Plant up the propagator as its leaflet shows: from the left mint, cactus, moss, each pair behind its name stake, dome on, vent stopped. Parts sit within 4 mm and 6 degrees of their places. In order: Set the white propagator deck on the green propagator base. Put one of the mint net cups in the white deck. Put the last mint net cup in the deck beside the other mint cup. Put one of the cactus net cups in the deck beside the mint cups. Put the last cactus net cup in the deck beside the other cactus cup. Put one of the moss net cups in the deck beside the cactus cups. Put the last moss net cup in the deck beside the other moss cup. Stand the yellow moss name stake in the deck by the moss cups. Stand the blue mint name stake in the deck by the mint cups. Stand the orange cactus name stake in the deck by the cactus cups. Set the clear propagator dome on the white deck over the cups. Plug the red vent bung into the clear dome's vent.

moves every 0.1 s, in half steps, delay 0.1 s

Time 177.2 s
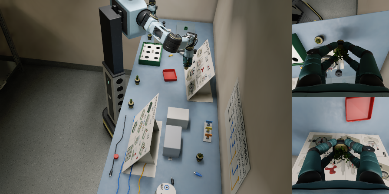C545 R580803643500600499500501600017t519484631i519518631m481519631r481482631e541719581 L520811818500600500528500596011t519514630i519486630m481487630r481514629e449728814

R452500642502506499500
R450500642502506499500e592564585
R446498640502506499500e588564600
R442498637e583558610
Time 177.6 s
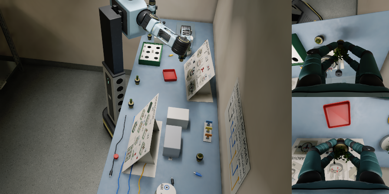C545 R573803667500600499504501600017t519484631i519518631m481519631r481482631e556730592 L520811818500600500528500596011t519514630i519486630m481487630r481514629e449728814

R438498635500506500500
R434500633
R431498633503506501500
R428498632503506501500i501484493m501484494r501515494
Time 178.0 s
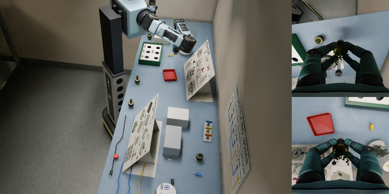C545 R563803689500600499507501600017t519484631i519518631m481519631r481482631e569740611 L520811819500600500528500596011t519514630i519486630m481487630r481514629e449728814

R425498632503506501500
R424498630502506499500
R424500630502506499500
R424500630e487524650
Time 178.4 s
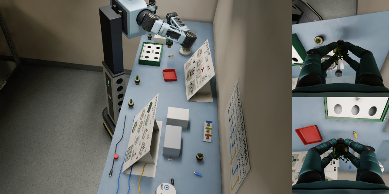C545 R552803710500600499510501599017t519484631i519517631m481519630r481482631e574748635 L520811819500600500528500596011t519514630i519486630m481487630r481514629e449728814

R424500630503506501500e475516646
R427502626e464510639
R434516616503506501500
R443536600
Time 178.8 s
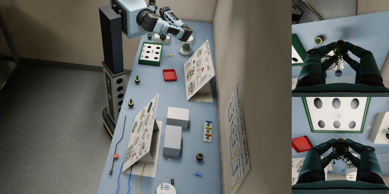C545 R539804734500600498514501599017t519484631i519517631m481519630r481482631e569752664 L520812819500600500528500596011t519514630i519486630m481487630r481514629e449728814

R457560571
R472576544503502501500
R488584521
R496586505
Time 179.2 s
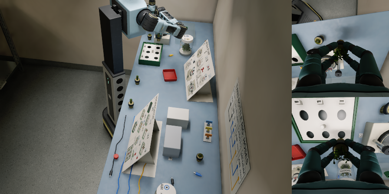C545 R533813744500600498515502599017t519484631i519517631m481519630r481482631e563755673 L520812819500600500528500596011t519514630i519486630m481487630r481514629e449728814

R499580498
R502568496
R501546497
R499524496
